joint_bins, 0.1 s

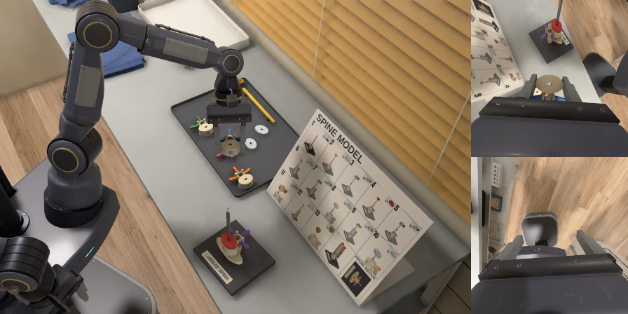R joints -20 8 3 104 -19 77 30, 369 -151 1043, 0 0 -100, 0 -100 0, 110. L joints 21 8 -23 93 20 71 73, 391 423 1004, 29 -41 -87, -82 -57 -1, 51. Torso joints 467. Base. Camera 866 -298 1981, -35 55 -76, 85 53 -1

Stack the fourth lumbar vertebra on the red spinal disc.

128 128 128 128 128 128 128 255 120 123 134 129 122 135 131 106 128 128 128 128
